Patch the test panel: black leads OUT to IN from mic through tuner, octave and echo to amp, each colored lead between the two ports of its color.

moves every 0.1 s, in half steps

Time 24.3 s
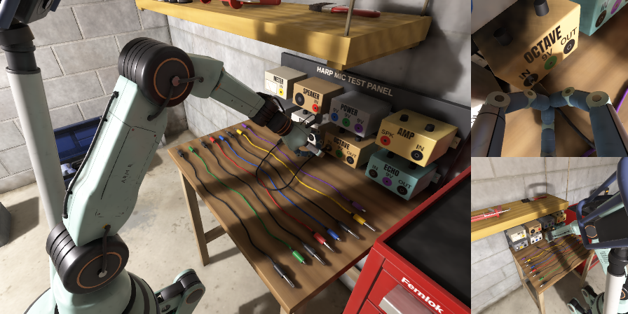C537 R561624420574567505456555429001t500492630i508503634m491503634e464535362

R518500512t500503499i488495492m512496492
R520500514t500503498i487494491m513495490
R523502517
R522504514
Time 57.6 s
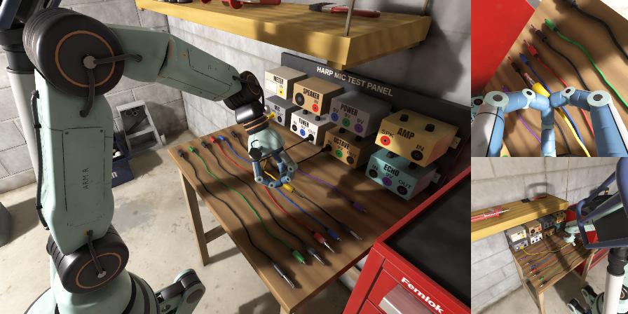C537 R522610370540582459439557555002t500491629i509502633m491502633e445520341

R402472499493482503500
R420474521489476502500m512497492
R441476543485468501500t500502499i488496492
R466480571482460500500
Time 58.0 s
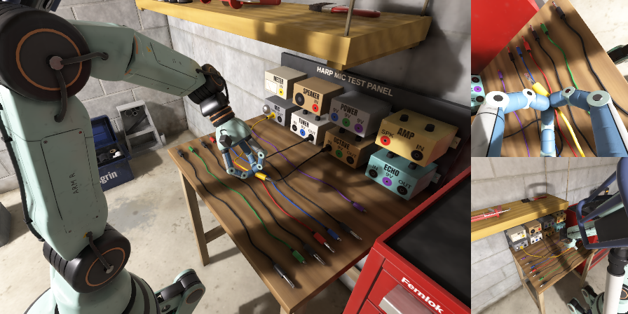C537 R506605376548579461429561536002t500491629i509502633m491502633e437518332

R484482591477454502500
R498486606475452501500
R503488611473450501500
R503486611471450501500
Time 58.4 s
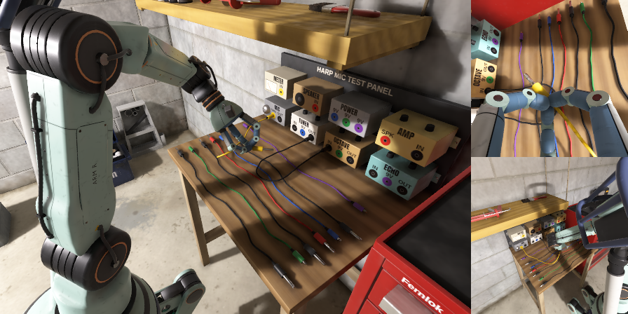C537 R506601399561572466423563495002t500491629i509502633m491502633e442520343

R503486611472452499500
R505486611470454498500
R505488611466454497500
R503488609466454495500
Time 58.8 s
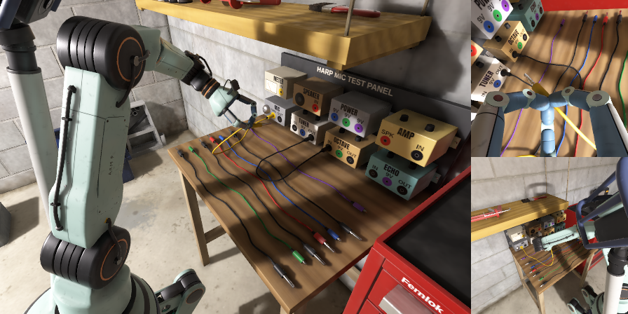C537 R507598424572564473432557454002t500491629i509502633m491502633e445526359

R503488611464456495500
R503486609462458495500
R505488609462460495500
R511490600467466494500
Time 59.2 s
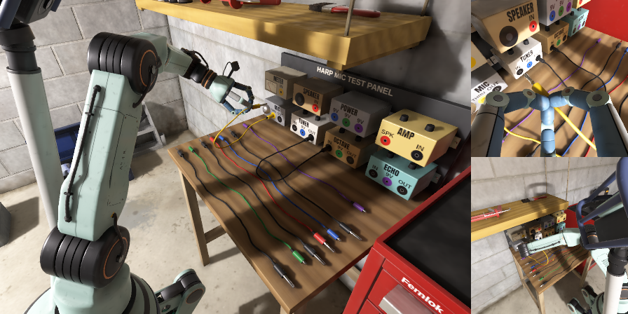C537 R507595448581554479453541422002t500491629i509502633m491502633e445535376

R517494589473472495500
R527500570480480496500
R536504556487486495500
R539508540
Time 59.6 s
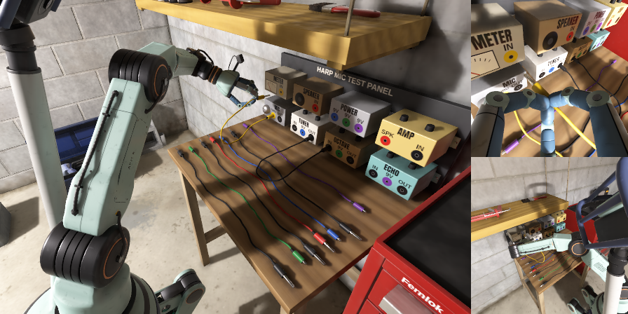C537 R514595463585549483465530411002t500491629i509502633m491502633e446546389

R537508528
R529508518500498500500
R520506512
R511502506
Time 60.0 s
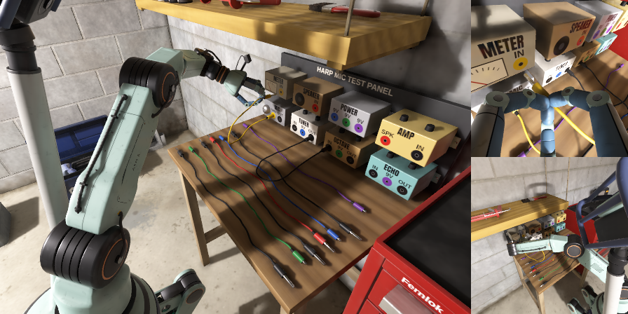C537 R519596467585549483465530411002t500491629i509502633m491502633e448551393

hold
hold
R504500501503502494500
R509500504506504491500
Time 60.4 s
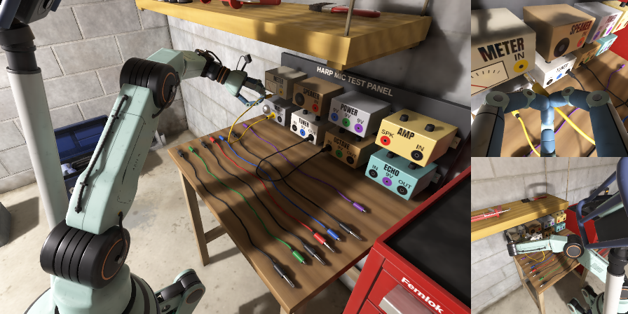C537 R520596467587547483466532412002t500491629i509502633m491502633e448552393

R515500507505504493500
R517500507503502494500
R515500507
R515500509500500498500
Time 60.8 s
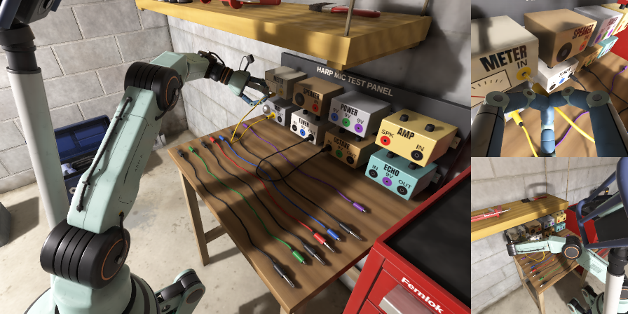C537 R524596468588545483465535413002t500491629i509502633m491502633e449554395

R515500509
R515500509
R514500511t500502500i489497494m511497494
R516500511t500500501i491498495m509498495
